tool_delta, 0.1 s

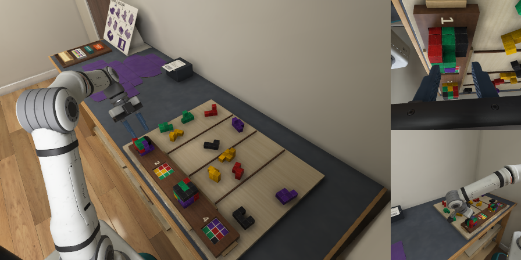R -251 614 657, 44 79 -44, 72 -2 69, 44. Camera 725, -4 69 73, 100 6 0

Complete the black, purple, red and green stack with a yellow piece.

R509539496482494481484
